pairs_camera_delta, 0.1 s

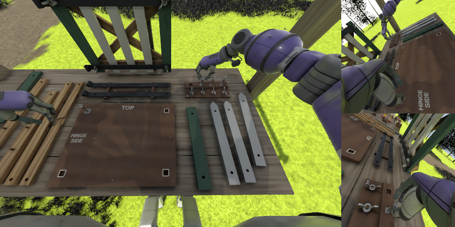R 178 -198 617, 0 50 87, -92 -33 19, 19, tips 15 30 124, 24 65 126, 6 64 125, -10 40 66. L -430 19 384, 0 49 87, -87 43 -25, 20, tips 15 -29 124, 24 -64 125, 7 -65 126, -10 -40 66. Base. Head 0 60. Camera 1333, 0 -50 -87

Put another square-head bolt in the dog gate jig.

R: position x=+0 y=+4 z=+7 rotation rx=+0.1 ry=-0.1 rz=+0.1 grip=-1 thumb thumb_x=+0 thumb_y=+0 thumb_z=+0 index index_x=+0 index_y=-1 index_z=-1 middle middle_x=+0 middle_y=+0 middle_z=+0 ring ring_x=+0 ring_y=+0 ring_z=+0 | L: position x=+0 y=+0 z=+0 grip=+1 index index_x=+0 index_y=+0 index_z=+0 middle middle_x=+0 middle_y=-1 middle_z=+0 ring ring_x=+0 ring_y=+0 ring_z=+0 | base forward=+0 left=+0 turn_left=+0.0 | head pan=+0.0 tilt=-0.2
